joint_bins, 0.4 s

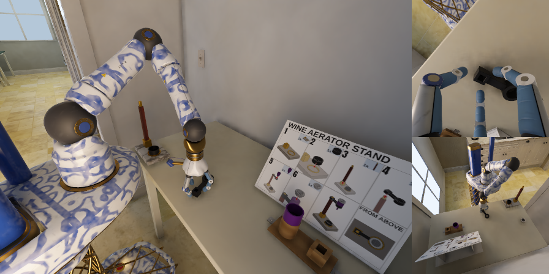R joints -2 55 -54 132 81 42 -111, 288 -232 37, -1 0 -100, 100 -7 -1, 54, tips 0 -35 147, 30 17 147, -31 17 147. Torso joints 592. Base. Camera -147 -522 562, 76 43 -50, 50 -87 1

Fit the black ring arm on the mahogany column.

131 136 133 126 139 128 121 98 128 128 128 128 128 128 128 128 128 128 128 128 128
